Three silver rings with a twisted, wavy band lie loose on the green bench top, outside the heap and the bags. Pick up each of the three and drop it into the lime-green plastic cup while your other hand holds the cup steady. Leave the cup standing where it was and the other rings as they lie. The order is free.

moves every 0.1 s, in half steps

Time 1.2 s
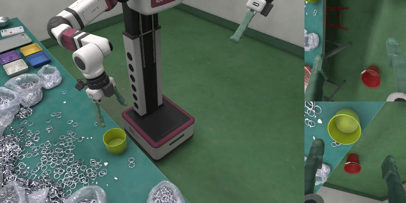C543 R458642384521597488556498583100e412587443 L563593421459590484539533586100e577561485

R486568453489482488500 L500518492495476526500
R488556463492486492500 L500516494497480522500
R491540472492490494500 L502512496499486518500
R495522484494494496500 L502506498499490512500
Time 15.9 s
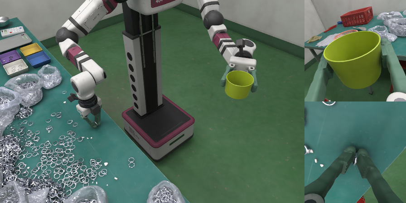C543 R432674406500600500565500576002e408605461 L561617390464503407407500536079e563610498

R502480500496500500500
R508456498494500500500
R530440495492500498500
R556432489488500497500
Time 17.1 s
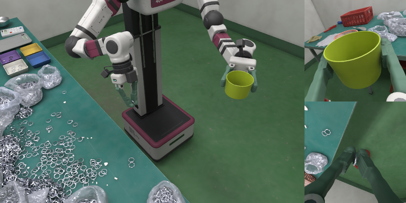C543 R477639397517593467566514574002e419609451 L561617390464503407407500536079e563610498

R595446483481498483500
R593446484483498483500
R593446484483496483500
R593446484483496483500
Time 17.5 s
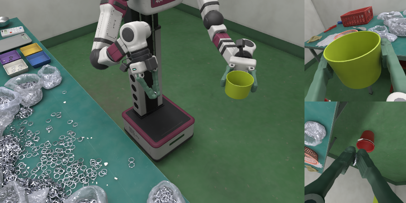C543 R497627393529585456566515574002e442621446 L561617390464503407407500536079e563610498

R595446483485498481500
R595446483485498481500
R593446484487498483500
R593444486491498484500
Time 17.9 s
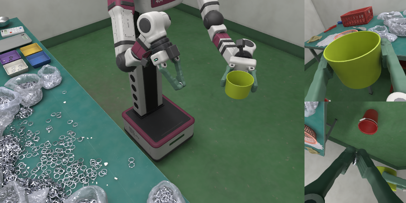C543 R518615390541576449567513573002e468624444 L561617390464503407407500536079e563610498

R594446488497498486500
R596452489502498490500
R598460495506498494500
R600468501510498498500
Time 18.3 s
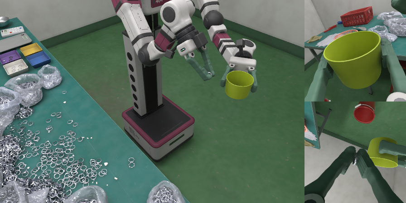C543 R540605388547575452566506575002e491616442 L561617390464503407407500536079e563610498

R603478509514498505500
R601492515519500511500
R583516516521500515500
R561536513521500515500
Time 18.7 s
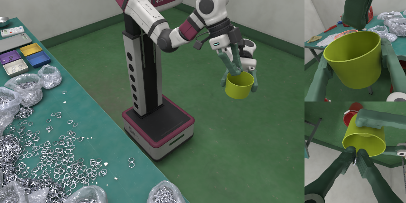C543 R560606391539585464565502576002e509603443 L561617390464503407407500536079e563610498

R530542507515500511500
R508538502508500508500
R498524500506500504500
hold
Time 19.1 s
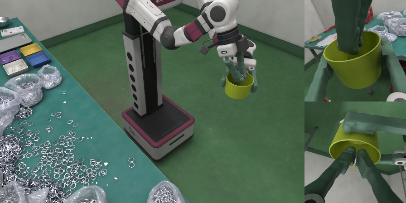C543 R563612391535589470565500576002e512601444 L561617390464503407407500536079e563610498

hold
hold
R498502500500500500512
hold
R500500500
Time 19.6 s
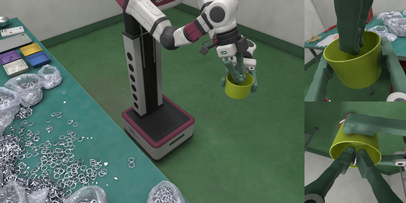C543 R562612391535589470565500576002e512601444 L561617390464503407407500536079e563610498

hold
hold
hold
R500488500
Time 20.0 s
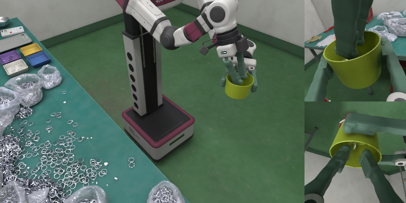C543 R563612391535589470565500576018e512601444 L561617390464503407407500536079e563610498

R500468500498500498500
R487458485498504498500
R466460460500508500500
R447476438504514500500
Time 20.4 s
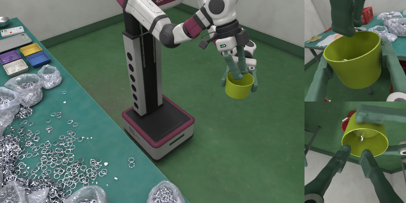C543 R559605387534588468567500574018e511596440 L561617390464503407407500536079e563610498

R434494425508520502500
R426506421510522504500
R420512428508524504500
R413516442508524504500
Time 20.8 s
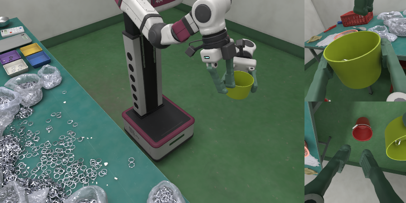C543 R544605371527591470579497562018e501590429 L561617390464503407407500536079e563610498

R406522454508524504500
R400526467506524504500
R399530479506524506500
R397534489508524506500
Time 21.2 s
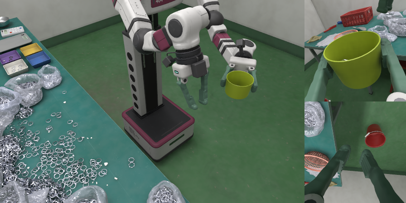C543 R522611363519594471589496546018e487593424 L561617390464503407407500536079e563610498

R398534493508524506500
R398534493510524506500
R398534493512526505500
R402534495514524507500
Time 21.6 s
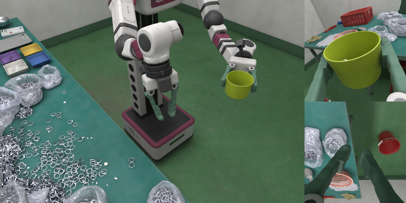C543 R499619361510596476596497528018e471597423 L561617390464503407407500536079e563610498

R406532494518522509500
R418528496522520509500
R432522499524514507500
R446516501522508505500
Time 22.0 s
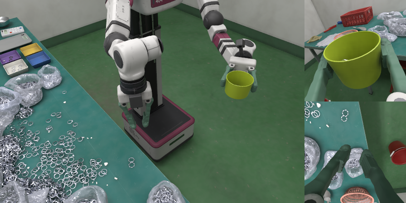C543 R481625360502600491599499514018e465593421 L561617390464503407407500536079e563610498

R456512500516504505500
R470510501510502504500
R488504501
hold
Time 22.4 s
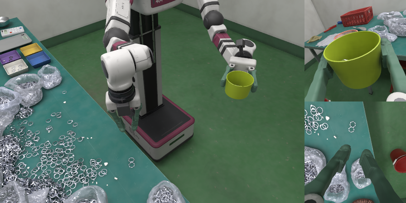C543 R474627360500600500599500512018e465588419 L561617390464503407407500536079e563610498

hold
hold
R500502500 L500502500
R500512500e500512500 L500512500e500512500
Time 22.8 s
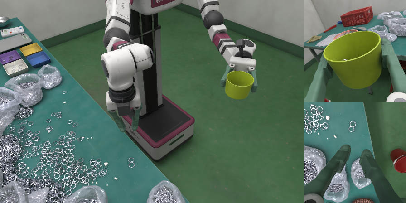C543 R474627360500600500599500512018e465589419 L561617390464503407407500536079e563610497

R500526502e500528500 L500524500e500528500
R500538500e500538500 L500536500e500540500
R500546500e500542500 L502548500e500542500
R500552500e500546502 L500554500e500540498
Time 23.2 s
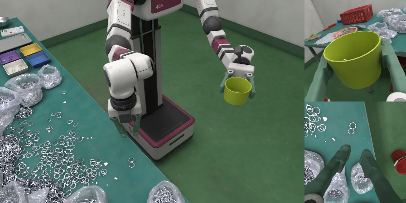C543 R474636360500600500599500512018e465596419 L561625390464503407407500536079e563618498

R500546500e500544500 L500546500e500540498
R500542500e500542500 L500542500e500542500
R500540500e500542500 L500540500e500542500
R500540502e500542500 L500540500e500542500
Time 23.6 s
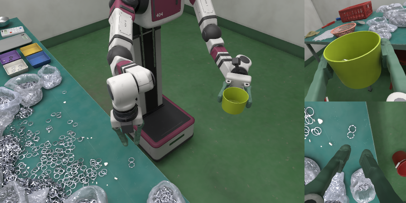C543 R474646360500600500599500512018e466606420 L561635390464503407407500536079e563627497

R500542502e500542500 L500542500e500542500
R500540500e500542500 L500540502e500542500
R500540500e500540500 L500540500e500540500
R500540500e500540500 L500540500e500540500
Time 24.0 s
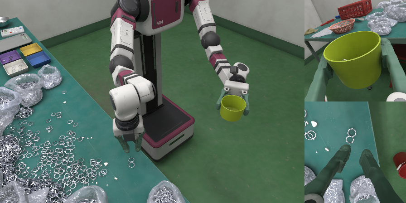C543 R474655360500600500599500512018e465615420 L561645390464503407407500536079e563636497

R500540500e500540500 L500538500e500542500
R500536500e500540500 L500536500e500542502
R500528502e500536498 L500530502e502544502
R500516502e500524498 L500518502e502530502
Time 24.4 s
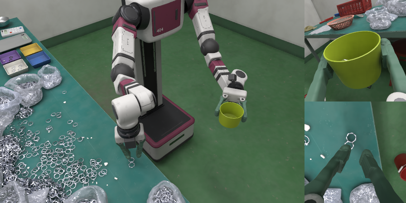C543 R474662360500600500599500512018e465624419 L561652390464503407407500536079e563646498

hold
R500500500
hold
hold
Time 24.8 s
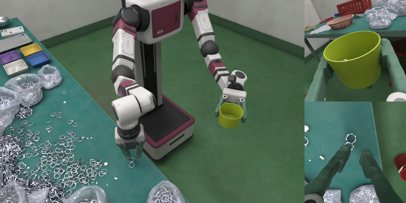C543 R474664360500600500599500512018e465625419 L561653390464503407407500536079e563647498

R498518508
R495534516500498500500
R495540514
R496538510
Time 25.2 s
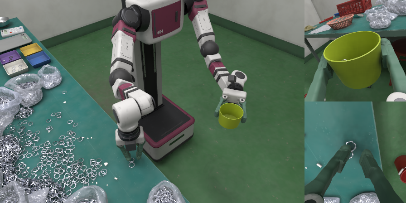C543 R474669362500600500599500513018e462630421 L561653390464503407407500536079e563647498

R500534506
R500526502
R498520500502500500500
R494518498
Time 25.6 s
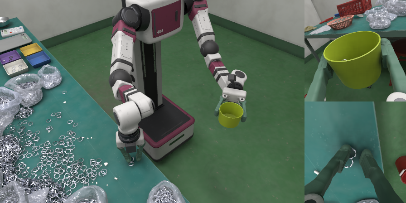C543 R473673363500600499599501513017e462632422 L561653391464503407407501536079e563647498

R490518498
R484518497
R482516497
R484514497502500498482
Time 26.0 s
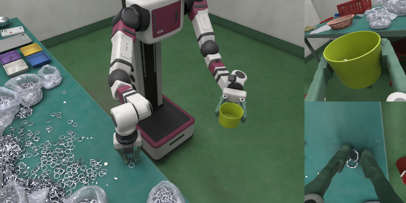C543 R471674363500600500599500513018e461632422 L561653390464503407407500536079e563647498

R490508498
hold
hold
R494508498 L498502498
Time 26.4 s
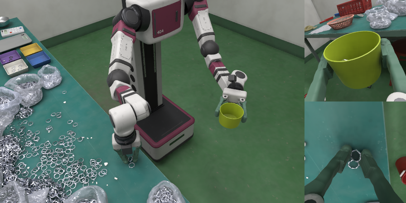C543 R470674363500600500599500513015e460632422 L562653390464503407407500536079e563647498

R496508498 L498502498
L502500498
R500504500
L500502498
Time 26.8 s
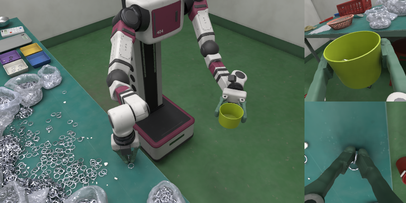C543 R469674363500600500599500513002e459632422 L561653390464503407407500536079e563647497

hold
hold
L500500500
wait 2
R502486500496500500500
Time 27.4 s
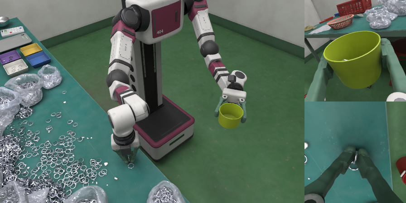C543 R469674363500600500599500513002e459632422 L561653390464503407407500536079e563647498

R508464500492498500500
R526448499484494497500
R550444502480488495500 L500498502
R572452503478484493500
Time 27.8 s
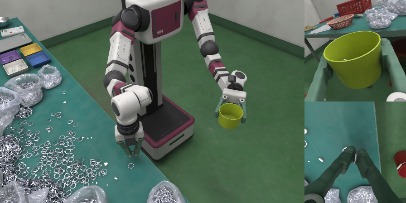C543 R475665362502599488598500518002e456633423 L561653390464503407407500536079e563647498

R590462502476480491500
R598466501480478491500
R598466503484478491500
R598466505486478493500
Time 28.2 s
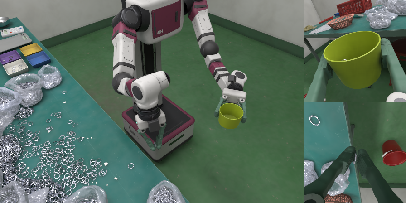C543 R493657363510596475595498531002e466636424 L561653390464503407407500536079e563647498

R598466505488476493500
R598466505490478494500
R598466505492478494500
R599466509492478494500
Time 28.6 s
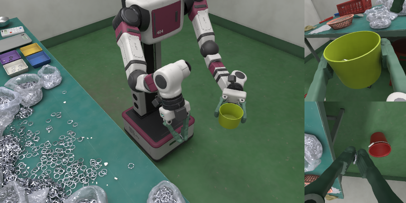C543 R518649364520593469587497549002e482634425 L561653390464503407407500536079e563647498

R597468515492478496500
R595470526492478496500
R594474538492478494500
R586480550492478494500
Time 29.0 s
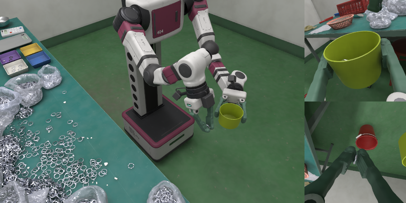C543 R539643370529590468577498563002e496630428 L561653390464503407407500536079e563647498

R581486560492478496500
R575490571492482498500
R570496575496484498500
R559512567500490500500
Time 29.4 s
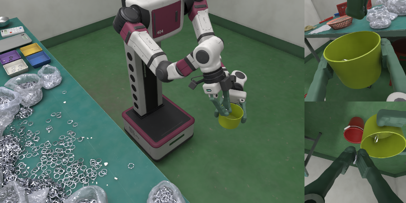C543 R556640385535588467568500574002e508633438 L561653390464503407407500536079e563647498

R545530554504496502500
R523540529504500502500
R506540510502500502500
R500526500
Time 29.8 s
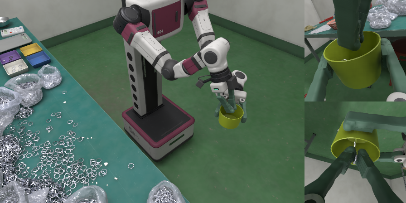C543 R562647392534589470567500575002e512637445 L561653390464503407407500536079e563647498

L500500500
hold
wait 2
R500498500500500500512
hold
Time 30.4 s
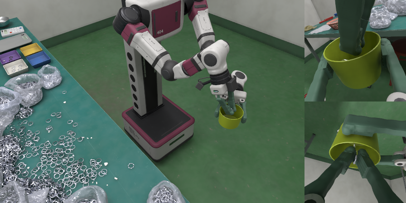C543 R562649392534589470566500575002e512638445 L561653390464503407407500536079e563647498

hold
hold
hold
hold
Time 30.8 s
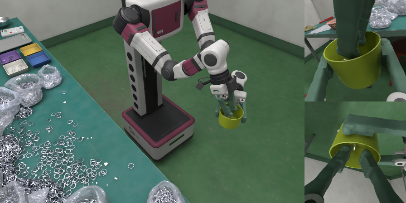C543 R562649392534589470566500575018e512638445 L561653390464503407407500536079e563647498

hold
hold
R500498500
R500480500498500498500
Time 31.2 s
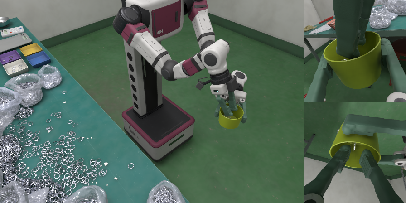C543 R562648392534589470566500575018e512638445 L561653390464503407407500536079e563647498

R498460496496500496500
R481456477
R464462454500502500500
R447480432506502506500
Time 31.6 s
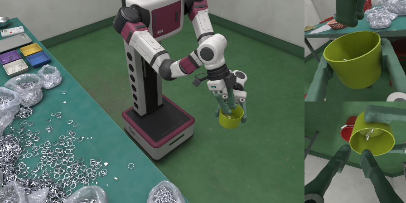C543 R557640385534588468567500574018e510633439 L561653390464503407407500536079e563647498

R436498423511502512500
R428510425511504512500
R423514432511504512500
R415518442511502512500
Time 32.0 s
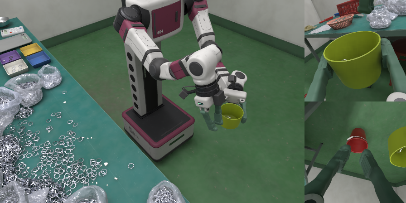C543 R541642369525594476569500573018e501623428 L561653390464503407407500536079e563647498

R410522452511502512500
R404528466511504512500
R401530479511504514500
R399532487511504514500
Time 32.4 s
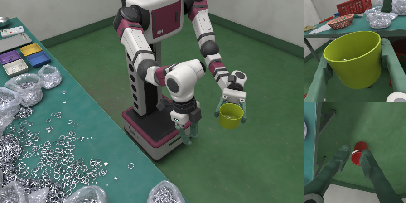C543 R522647362517597483570500571018e490621422 L561653390464503407407500536079e563647498

R399534491511504512500
R399534491511502512500
R399534489513502513500
R399534489513504513500
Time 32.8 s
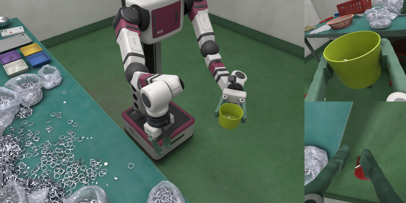C543 R497656359507600493572500570018e479623420 L561653390464503407407500536079e563647498

R401532491511504512500
R410530492510502510500
R422526492508502510500
R440518493
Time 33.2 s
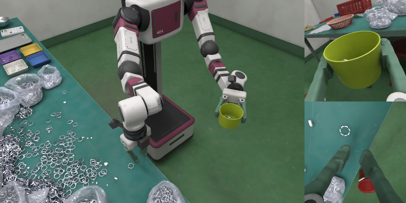C543 R478663357500600500573499568018e473619418 L561653390464503407407500536079e563647498

R460512496
R480506497
hold
hold
